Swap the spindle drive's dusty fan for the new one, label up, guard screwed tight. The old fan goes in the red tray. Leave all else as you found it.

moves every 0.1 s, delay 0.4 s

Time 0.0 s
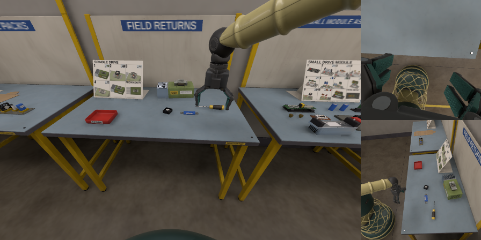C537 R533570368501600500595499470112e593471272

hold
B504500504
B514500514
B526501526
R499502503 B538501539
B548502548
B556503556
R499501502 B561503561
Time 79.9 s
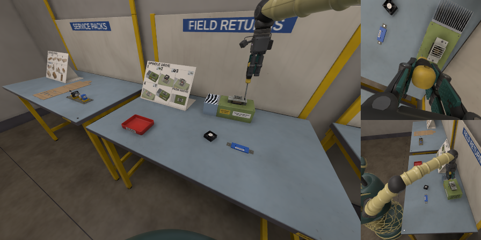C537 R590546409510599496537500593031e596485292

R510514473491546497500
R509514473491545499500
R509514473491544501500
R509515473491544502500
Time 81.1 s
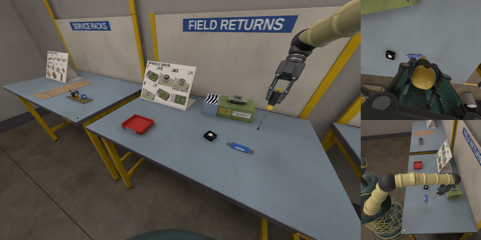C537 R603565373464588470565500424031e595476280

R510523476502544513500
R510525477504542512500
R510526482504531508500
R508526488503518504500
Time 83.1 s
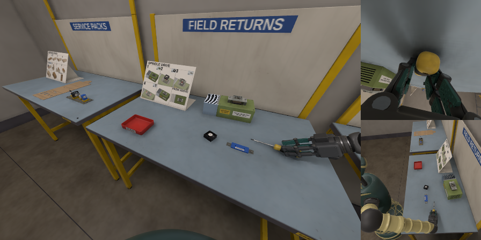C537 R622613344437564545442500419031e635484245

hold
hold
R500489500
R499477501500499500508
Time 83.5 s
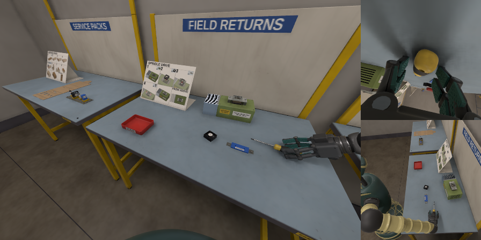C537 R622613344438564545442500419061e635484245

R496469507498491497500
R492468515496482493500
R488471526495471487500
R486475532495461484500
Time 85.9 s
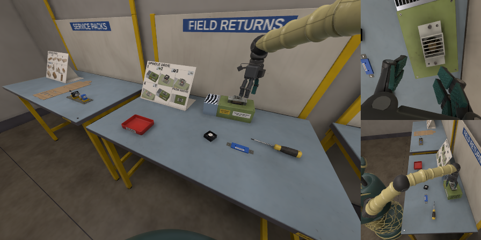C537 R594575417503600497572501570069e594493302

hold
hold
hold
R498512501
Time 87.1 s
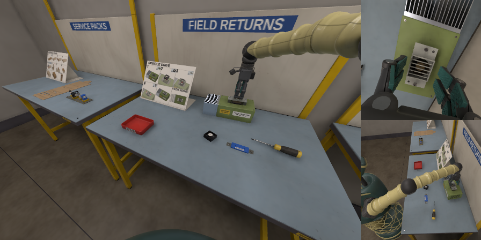C537 R589584428500600500537500593069e597504310

R499499500501500500471
hold
hold
hold
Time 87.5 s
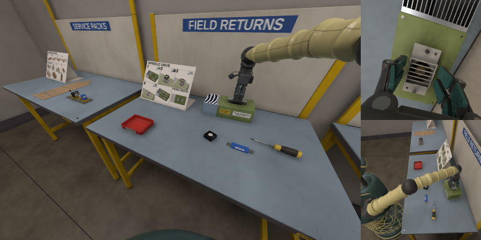C537 R589588428500600500537500593069e597505311

R500500500500500500490
R500498500500500500490
R500497500500500500490
R500496500
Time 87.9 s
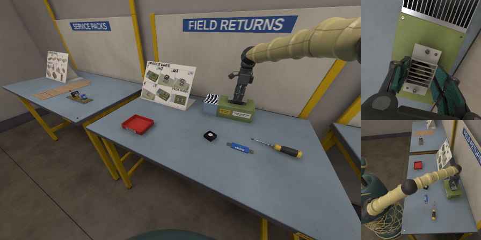C537 R589588428500600500537500593054e598505311

R500496500
hold
hold
hold
R499492500
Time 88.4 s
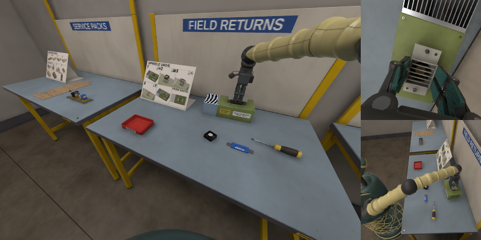C537 R589587428500600500537500593054e598505310

R497484500500501500500
R489477500500505500500
R477475501499511500500
R460482504499519500500
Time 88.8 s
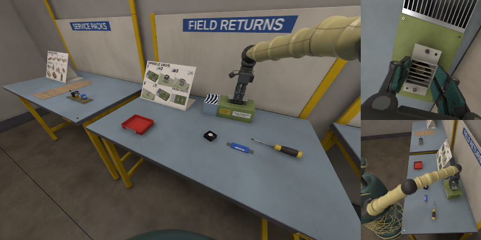C537 R589587428500600500537500593054e598504310

R445493505500527500500
R439506505500530499500
R440514505500530500500
R445521505500527500500
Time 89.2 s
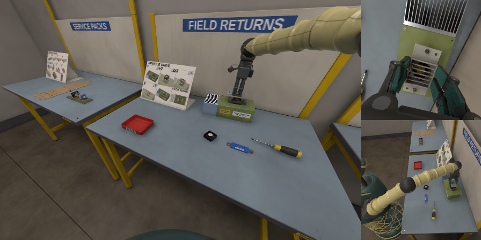C537 R584578428500600500545500589054e593501310

R452525504500524501500e468506510
R467525502500516501500e481507508
R483522501500508500500e491507506
R495518501500504500500e497505504
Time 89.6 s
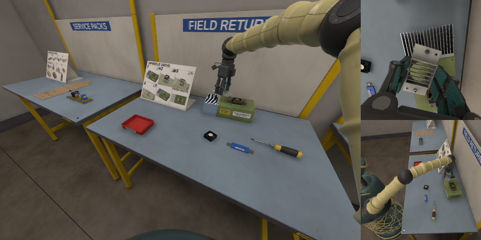C537 R560579431501600500578500563054e574499313

R499514500e500504503
R500508500e501502500
R500503500501499500516
hold
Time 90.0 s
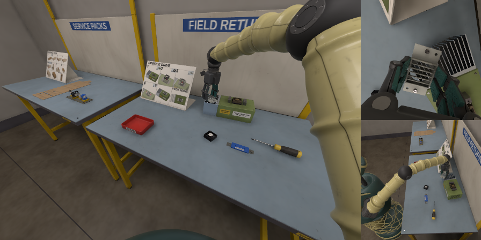C537 R545590432501600500591500541054e564501317

hold
hold
hold
hold
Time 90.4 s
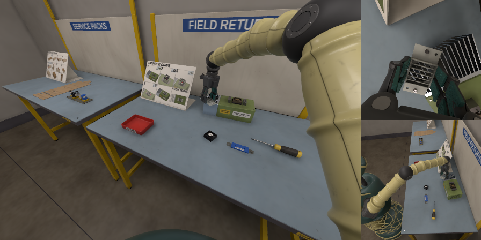C537 R544594432500600500592500540060e564502318

R500489499500500500495
R502478499
R511470498500495500500
R522470498500488500500
R538474497500481500500
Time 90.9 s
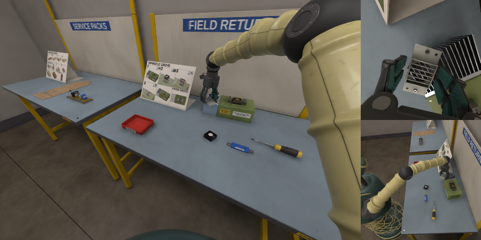C537 R544594432500600500592500540070e564502318

R550480496500476500500
R555488495500473500500
R556494495499472500500
R553498496499473500500
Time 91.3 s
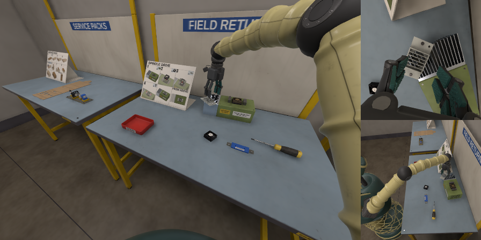C537 R551581431500600501586499551065e567499315

R547500496500476500500
R535501497500482500500
R523501498500488499500
R511501499500494499500
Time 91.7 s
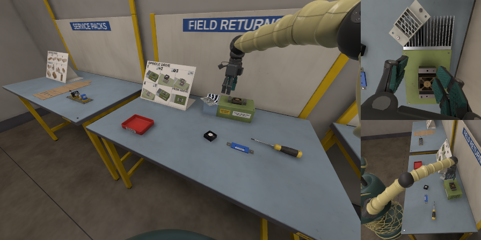C537 R575576429500600500558500581065e584499311

R503500499
hold
hold
R499511500
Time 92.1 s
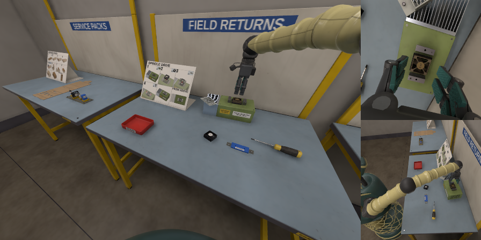C537 R588577428500600500537500593065e595502309

R499521500
R500525500e507507503
R500523500
R500520499
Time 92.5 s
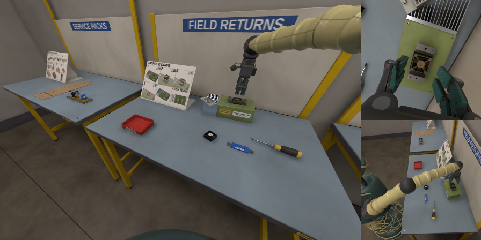C537 R589577428500600500536500593065e596502309

R499515500
R500508500
hold
hold
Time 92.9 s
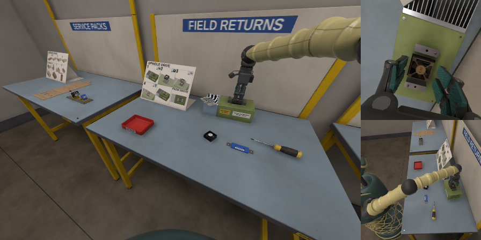C537 R589588428500600500537500593065e598505311

R499499500500500500472
hold
hold
R500500499
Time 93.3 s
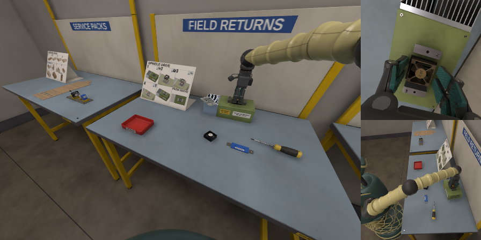C537 R589591428500600500537500593065e598506311

hold
hold
hold
Re505503499
Re513508499
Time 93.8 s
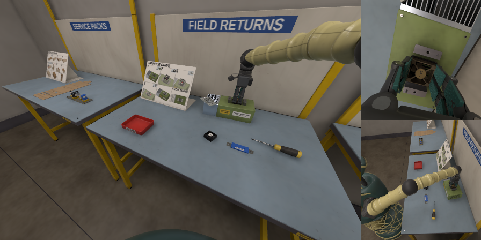C537 R589591428500600500537500593049e598506311

Re519512499
Re520513500
R500501500e520515500
R501498500e517513499
R501489500e508504498
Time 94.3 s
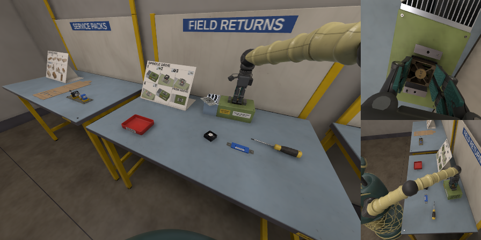C537 R589591428500600500537500593049e601507311

R497480499e499495497
R487477497500497500500
R474480494500493500500
R458486491500488500500
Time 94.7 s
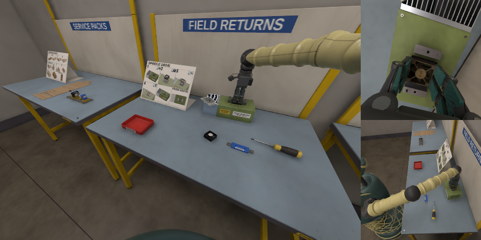C537 R588591428500600500536500593049e609513311

R445491488500485500500
R440496487500484500500e484490501
R439499487500483500500e485493502
R440502487500483501500e483495504
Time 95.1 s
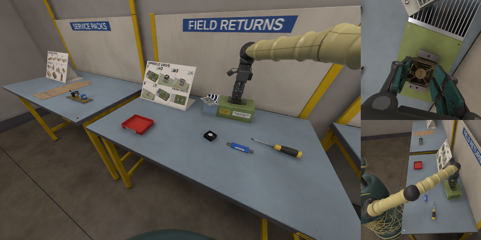C537 R583582427500600500532500595049e607510309

R439503487500483501500e481496505
R439504486500483500500e479497507
R440505486500483500500e478498508
R440506487500484501500e476500509
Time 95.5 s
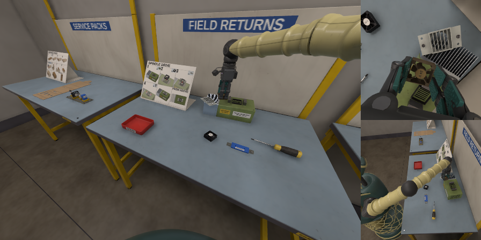C537 R558580421501600500508500600049e600505309

R439507487500484501500e475502510
R439507487500483501500e474503511
R440507486500483500500e472503511
R440508486500484500500
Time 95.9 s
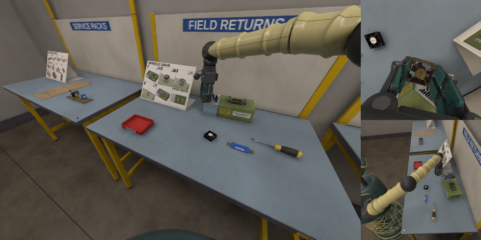C537 R532582415501600500482500598049e591503312

R440509487500484501500
R440510487500483501500
R440510486500483500500e468512512
R440510486500484500500e470518515
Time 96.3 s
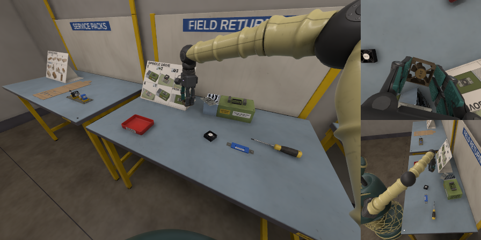C537 R506585409500600500458500591049e579504317

R441511487500484501500e468518513
R441512487500483501500e463516511
R441512487500484501500e461515509
R444512487500485500500e461515507
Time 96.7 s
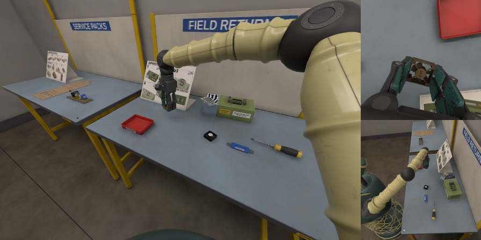C537 R479590403501600500437500577049e564507322

R451513489501486500500
R464512492501490501500
R478509495500494501500
R491504498
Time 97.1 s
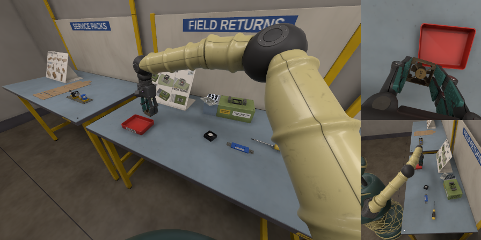C537 R453595398500600499419500559049e548515327

hold
hold
hold
R501508501500499500500
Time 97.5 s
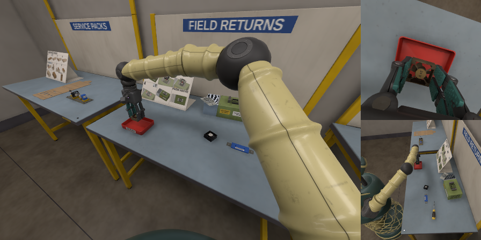C537 R437600394500600500411500546049e535520328

R501516502
R501519502
R500518501
R500517499
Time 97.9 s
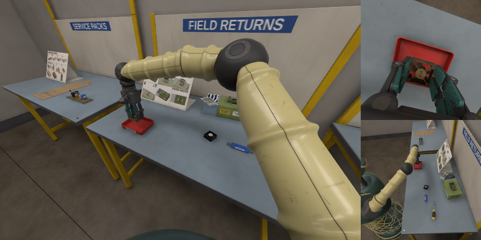C537 R436600394500600500411500545049e535520328

R500515499e501508504
R500509500
R500504500500500500516
hold
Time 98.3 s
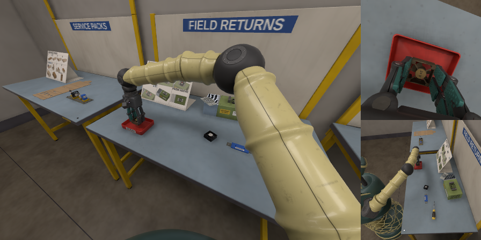C537 R437608395500600499411500545049e535523330

hold
hold
hold
hold
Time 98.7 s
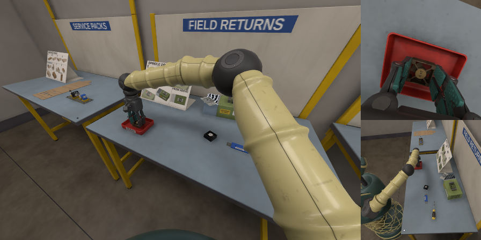C537 R437612395500600500411500545051e535525331

R500489500
R503478499
R513473496500501500500
R526474493500503500500
R542478491500505500500e542477491
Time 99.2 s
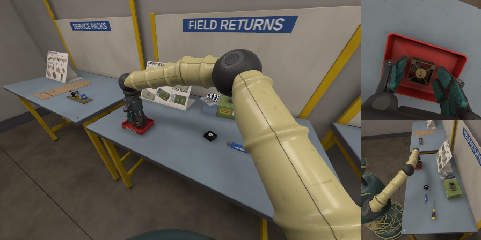C537 R437612394500600500411500545065e535526331

R553483487500506500500e552476489
R559489486500507500500e555477487
R560492486499507500500e554480484
R560495485499507500500e553483483
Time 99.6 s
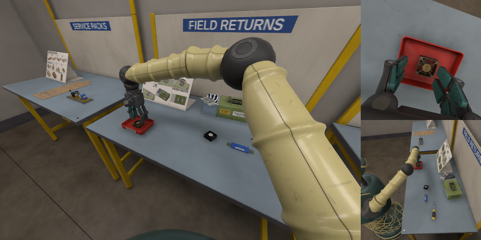C537 R442602393500600500411500547065e541518328

R561497485499507499500e552485481
R561499485499507499500e550487480
R560500486499507500500e549489478
R561500486499507500500e549491477
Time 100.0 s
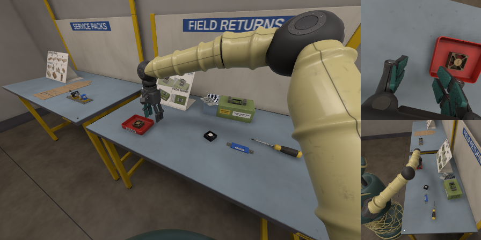C537 R466597387499600501416499555065e564508322

R561501485499507499500e548493475
R561502485500507499500e546495474
R560503486500507499500e545497472
R558502486499506499500e542499472
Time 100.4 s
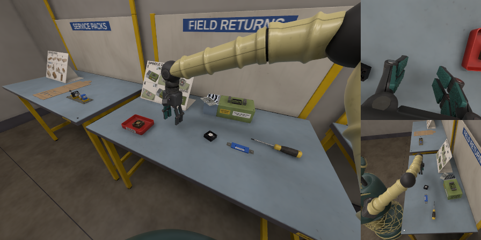C537 R493596381499600501423499563065e586502313

R553503487499506499500
R540503490499505500500
R527502494499503500500
R513501498
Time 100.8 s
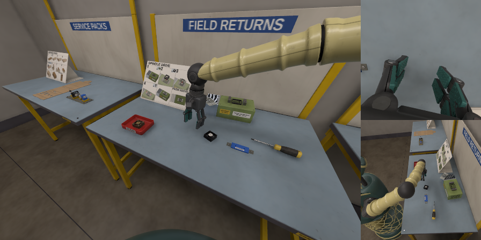C537 R519597374499600501430499571065e607500301

R504500499
R500500500500500499500
hold
R499502500
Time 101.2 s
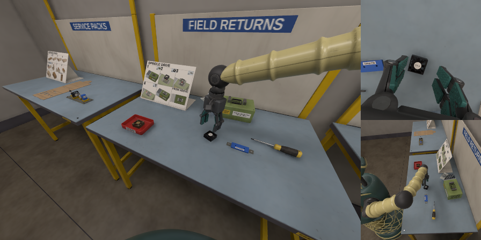C537 R537597370499600500435499576065e620500292

R500512500
R501523501e501509509
R501528501e501511511
R501527501e500510510
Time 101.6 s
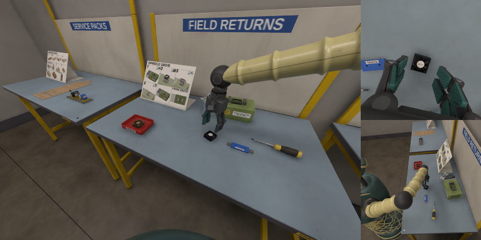C537 R538598370500600500435500576065e620499291

R500522500e499508508
R500516500e499506506
R500509500e500504503
hold
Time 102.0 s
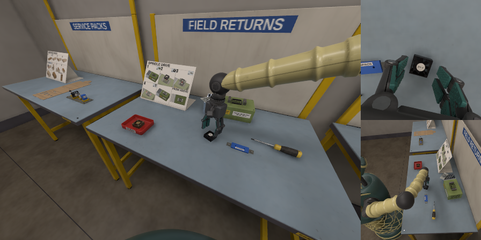C537 R538606370500600500435500576065e620503294

hold
R500499500500500500471
hold
hold
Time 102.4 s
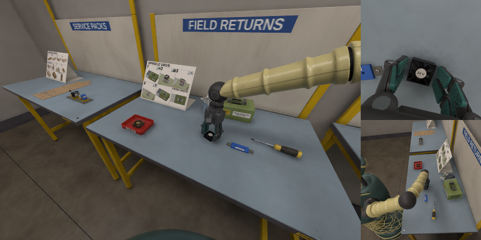C537 R539613370500600500435500576066e620505297

hold
hold
hold
R501488502500501500500
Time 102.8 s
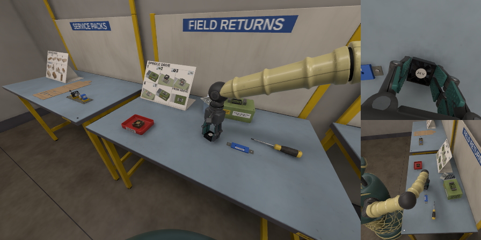C537 R539613370500600500435500576049e620505297

R504475505500503500500
R513465515500509500500
R524462527500514500500e502493491
R531465536500518500500e502496495
R534469539500521500500e498497500
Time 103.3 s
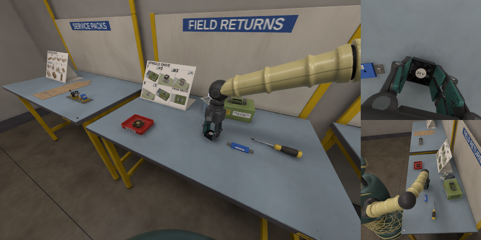C537 R539610371500600500436500577049e620505296

R535472541500523499500e494498503
R537475543500523499500e491500507
R538478544500524499500e490502510
R539480544501524499500
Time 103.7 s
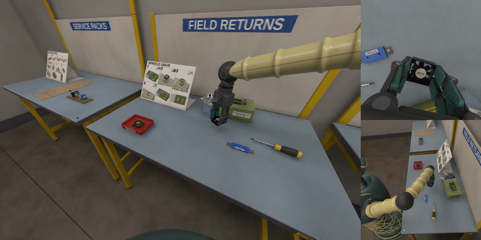C537 R550595383499600500455500589049e621502292

R539484545501524499500
R539487545501524499500
R538493544500524499500e486516523
R534500540500522499500e487520525
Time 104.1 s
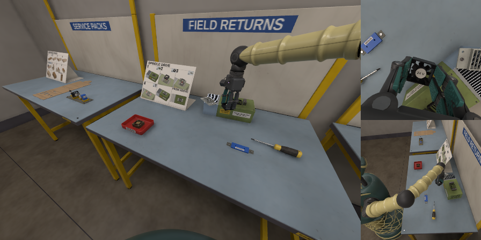C537 R566584402499600499490501599049e618502295

R525508529501515499500
R514513517501509499500
R505509507501504499500
hold
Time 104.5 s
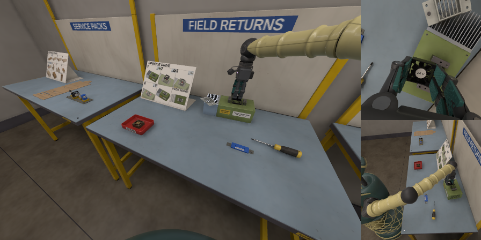C537 R583579421499600499525501597049e613507304

hold
hold
R500506500
R500512499
